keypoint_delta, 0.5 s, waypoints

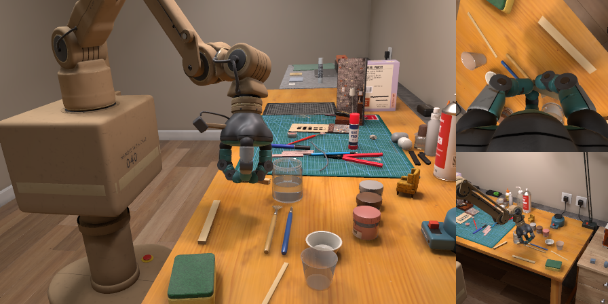R 15 288 656, -8 91 -40, -1 40 91, 8, tips 0 -9 108, 15 8 113, -15 8 113. Camera 388, -2 34 94, 100 6 0

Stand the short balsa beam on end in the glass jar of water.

R543466587459438439464445414t500500501i491497493m509497493
